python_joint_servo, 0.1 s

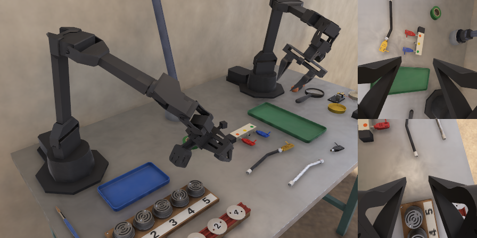R joints 33 9 108 32 43 109, 401 -160 107, 14 52 -85, 99 -12 9, 38. L joints 31 12 82 29 92 129, 353 180 215, -32 -37 -87, -92 -8 38, 54. Camera 852 -684 634, -67 54 -51, 63 77 -1
right.servo_j([0.580, 0.159, 1.879, 0.554, 0.743, 1.896])
right.gripper.move(0.038)
left.servo_j([0.536, 0.202, 1.429, 0.510, 1.606, 2.257])
left.gripper.move(0.054)

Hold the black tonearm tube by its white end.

right.servo_j([0.628, 0.320, 1.691, 0.536, 0.836, 1.901])
left.servo_j([0.569, 0.341, 1.245, 0.541, 1.732, 2.308])
